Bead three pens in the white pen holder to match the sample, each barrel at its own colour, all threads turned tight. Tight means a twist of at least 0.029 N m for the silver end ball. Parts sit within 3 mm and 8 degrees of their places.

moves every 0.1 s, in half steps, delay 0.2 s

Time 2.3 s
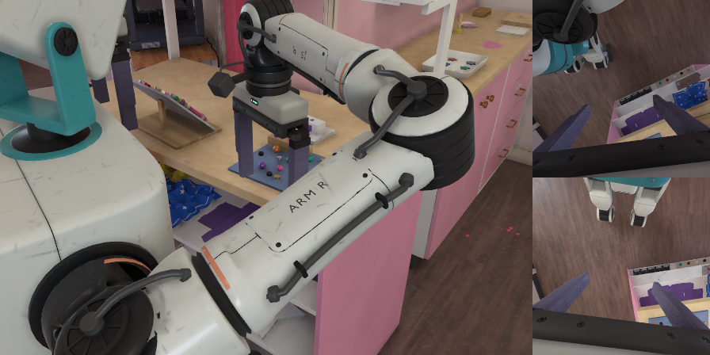C532 R499611416500600500445500583128e532551349 L432591451500600500445500583128e359537461

hold
B500500499
B500500495
B500500489
B500500483
B500500478
B500500473
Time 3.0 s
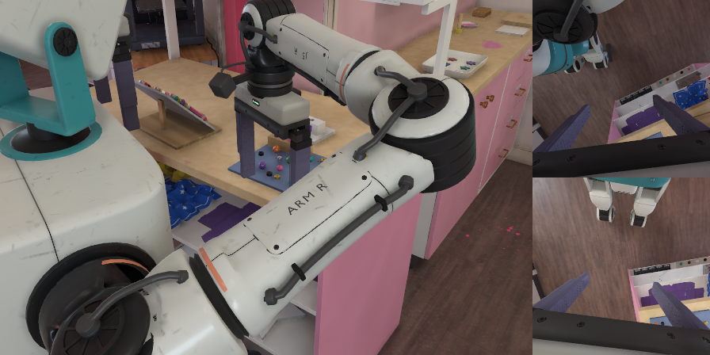C532 R500611415500600500446500584128e532551348 L434591451500600500446500584128e361537462

B500500468
R501500498 B500500463
B500500458
L503500500 B500500454
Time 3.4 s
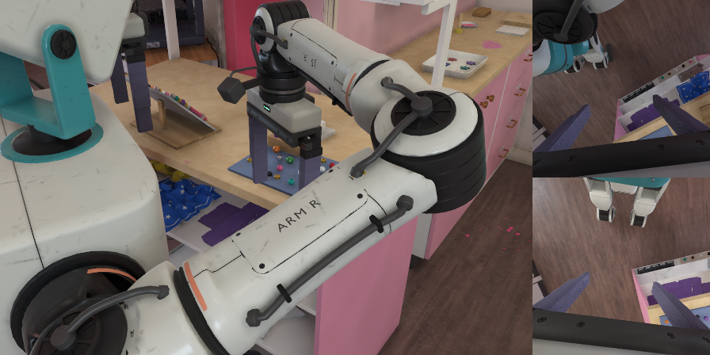C532 R504611409500600500453500588128e531551339 L441591450500600500453500588128e369537467

B500500450
B500500445
B500500440
B500500437
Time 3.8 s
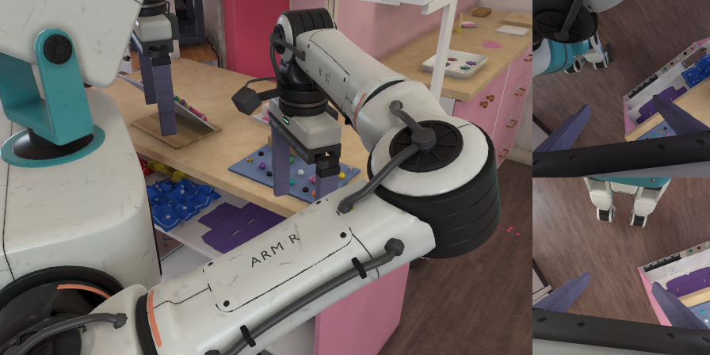C532 R511611398500600500466500594128e527551325 L454591447500600500466500594128e385537473

B500500434
B500500430
B500500427
B500500425
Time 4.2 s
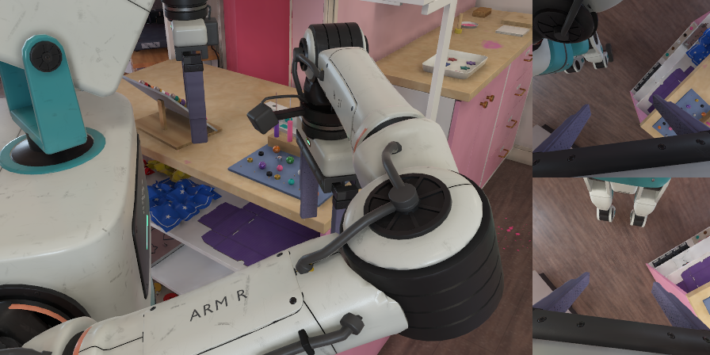C532 R517611381500600500485500599128e519551306 L471591440500600500485500599128e408537479

B500500422
B500500420
B500500419
B500500417
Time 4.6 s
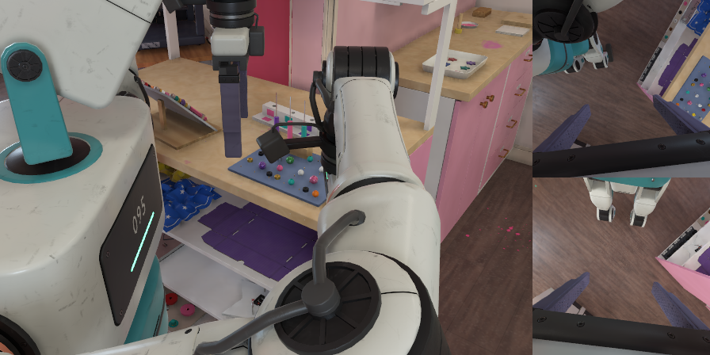C532 R520611359500600500508500600128e505551286 L488591427500600500508500600128e436536480

R498500499 B500500416
B500500415
B500500415
B500500415
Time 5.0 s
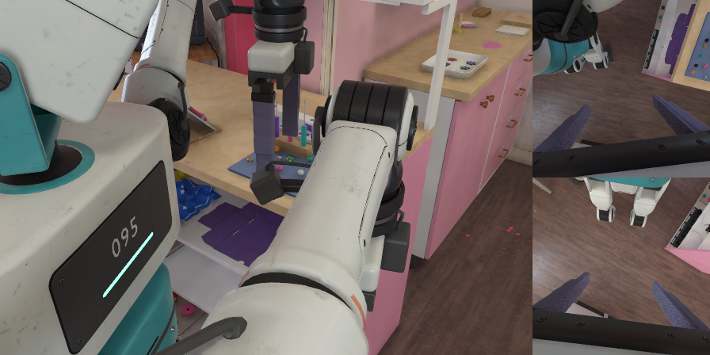C532 R517611336500600500533500595128e484551268 L504591409500600500533500595128e467536473

B500500415
B500500416
B500500417
B500500418
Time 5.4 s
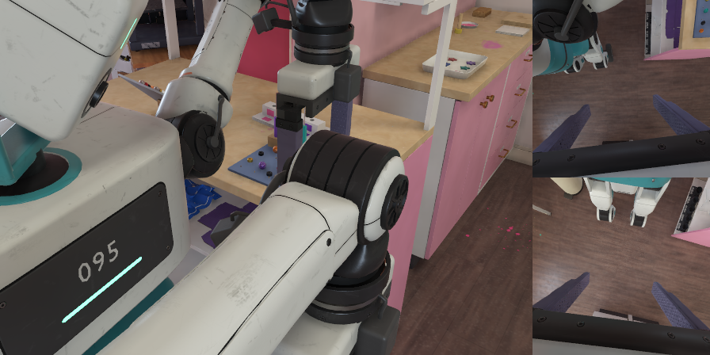C532 R508611313500600500556500583128e459551256 L515591388500600500556500583128e496536459

B500500420
B500500422
B500500425
B500500427
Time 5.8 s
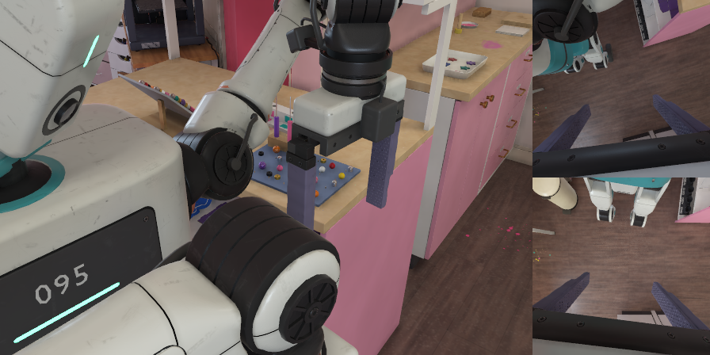C532 R494611294500600500575500566128e433551251 L519591365500600500575500566128e519536438

B500500430
B500500433
B500500437
B500500441
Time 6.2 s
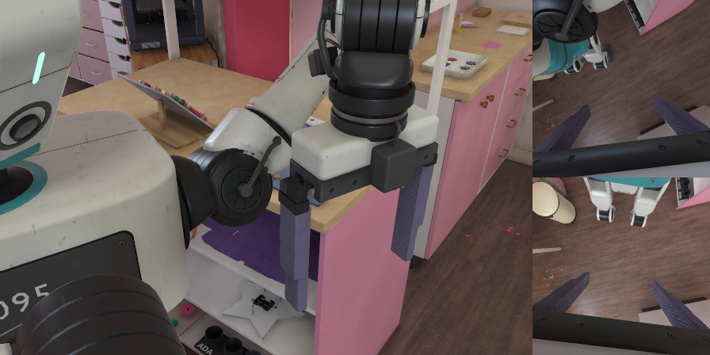C532 R478611280500600500588500548128e409551253 L518591344500600500588500548128e535536416

B500500445
B500500449
B500500453
R503500500 B500500457
